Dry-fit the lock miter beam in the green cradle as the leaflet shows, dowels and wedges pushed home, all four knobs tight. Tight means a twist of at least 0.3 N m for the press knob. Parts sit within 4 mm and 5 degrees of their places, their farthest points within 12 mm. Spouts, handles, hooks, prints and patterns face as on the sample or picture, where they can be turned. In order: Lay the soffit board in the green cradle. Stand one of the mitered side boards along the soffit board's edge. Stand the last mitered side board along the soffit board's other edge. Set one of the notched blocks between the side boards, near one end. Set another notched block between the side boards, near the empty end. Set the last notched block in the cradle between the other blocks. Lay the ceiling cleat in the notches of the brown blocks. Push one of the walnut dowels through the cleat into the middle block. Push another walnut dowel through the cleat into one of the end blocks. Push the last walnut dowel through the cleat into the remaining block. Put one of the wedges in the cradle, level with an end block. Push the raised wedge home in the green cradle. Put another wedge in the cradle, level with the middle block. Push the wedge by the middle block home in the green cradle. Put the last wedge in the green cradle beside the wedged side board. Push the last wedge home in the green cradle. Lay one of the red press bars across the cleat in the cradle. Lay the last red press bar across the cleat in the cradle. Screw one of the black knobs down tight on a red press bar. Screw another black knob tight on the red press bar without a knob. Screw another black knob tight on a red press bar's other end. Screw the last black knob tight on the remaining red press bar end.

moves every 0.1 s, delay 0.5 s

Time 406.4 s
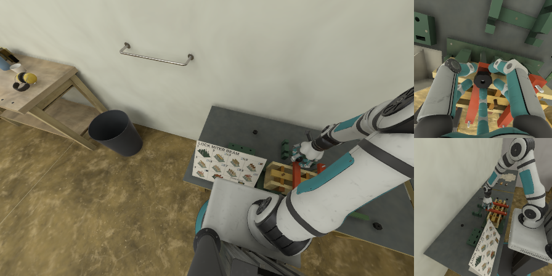C560 R627686323499600499569500427046t500469647i529491647m519525647r482525647l470490647e584542280

R500499499501446500500
R499499499501446500500
R499499499501447500500
R500499499500447501500
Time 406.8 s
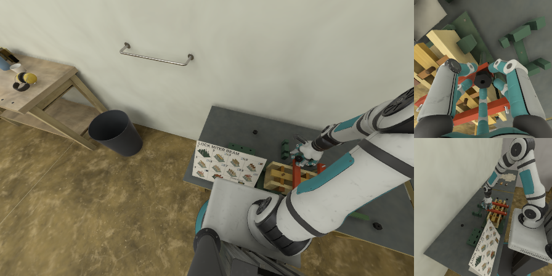C560 R627686323499600499600501498046t500469647i529491647m519525647r482525647l470490647e584542280

R500499499500446501500
R500499499501446500500
R500499499501446500500
R500499499500446500500
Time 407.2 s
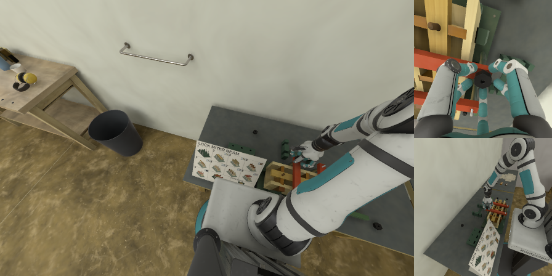C560 R627686323499600500564501576046t500469647i529491647m519525647r482525647l470490647e584542280

R499500499500446500500
R499499499501447500500
R500499499501447501500
R500499498501447501500
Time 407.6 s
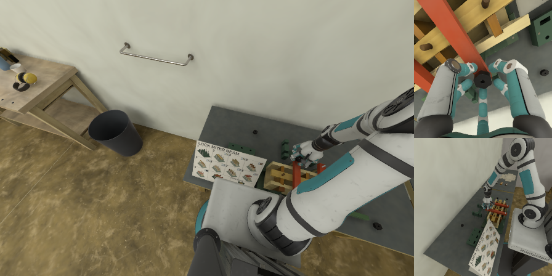C560 R627686323499600500501500600046t500469647i529491647m519525647r482525647l470490647e584542280

R500500498501446500500
R500499499501446500500
R499499499500446500500t500504500i497501500m498498500r501498500l503501500
R499499499500446500500t500507500i494502500m496495500r503495500l506502500
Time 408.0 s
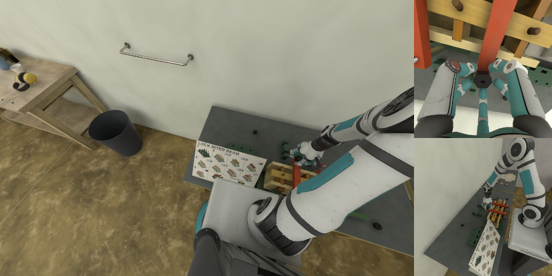C560 R627686323499600499429500571046t500469647i529491647m519525647r482525647l470490647e584542280

R500499499501453500500t500510500i491503500m494492500r505492500l509503500
R500499499501473500500t500506500i495502500m496496500r506492500
Rt500500499i495502500m496495500r503496500
R499500499500499500500t500505498i495501498m497496498r503497498l504501498
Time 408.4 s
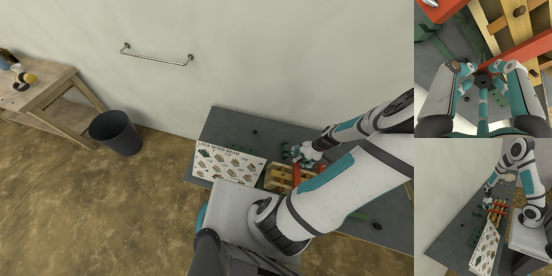C560 R627686323499600499400499499046t500469647i529491647m519525647r482525647l470490647e584542280

Rt500517491i479506488m487482488r512484488l519506488
R500500499500507500500t500528484i466511476m480472476r521473477l532511477
R500499499500526500500t500529482i464511473m478470473r522471474l534512474
R500499499500544500500t500528483l533511476
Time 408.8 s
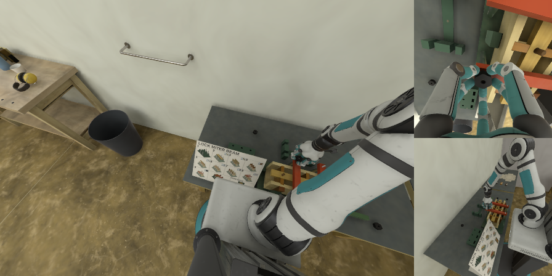C560 R627686323499600499415499448034t500476648i524493647m514520648r485520648l477493647e583542280

R499499499500553500500t500528482i463510472m477469472r522471473l534511474
R499499499499554500500t500531480i461511469m476467468r524468470l537512471
R499499499499554500500
R499498499499554499500r525469470
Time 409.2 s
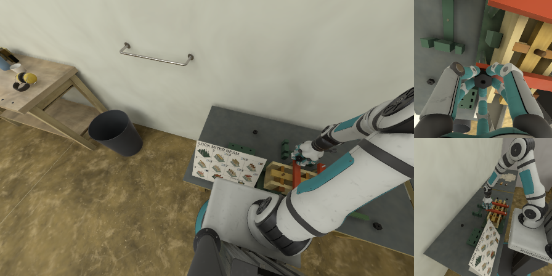C560 R627686323499600499407499462030t500477646i522494646m514518647r486518646l479493646e584542280

R499498499500554499500i460511468
R499498499500553500500
R499498499500553500500
R499498499499554500500
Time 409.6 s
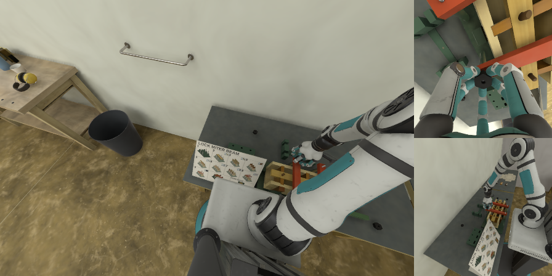C560 R627686323499600499404499529029t500478646i522494646m514518646r486518646l479493646e584542280

R499498499499554500500
R499498499500554500500
R499498499500554499500
R499498499499554499500
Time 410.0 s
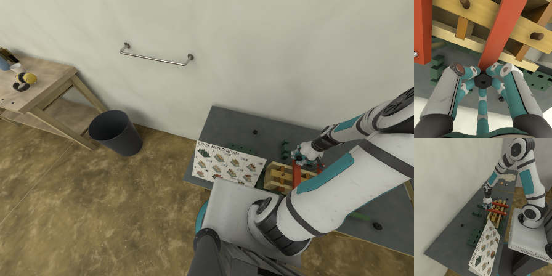C560 R627686323499600499453500588029t500478646i522494646m514518646r486518646l479493646e584542280

R499498499499553500500
R499498499500554500500
R499498499500554500500
R499498499499554500500
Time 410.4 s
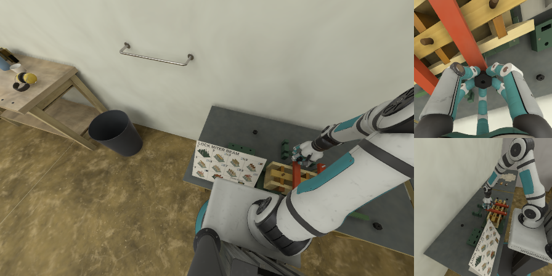C560 R627686323499600500531501595029t500478646i522494646m514518646r486518646l479493646e583542280

R500498500499553500500
R500498500499553499500
R500498499499554499500t500531479i460510468r526470470
R500498499500554500500
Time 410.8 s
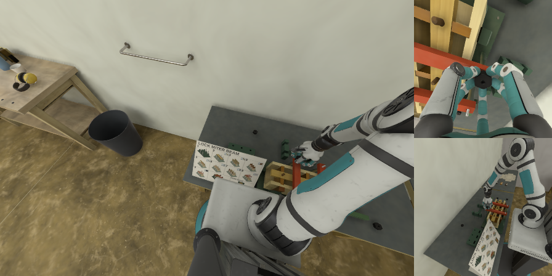C560 R626686323499600500589501545029t500478646i522494646m514518646r486518646l479493646e584542280

R500498499500554500500
R500498499499554500500
R500498499499554500500t500524486i468508478m480474478r520476480l530509480
R500498499499554500500t500509496i488503494m492490494r508491495l511503495
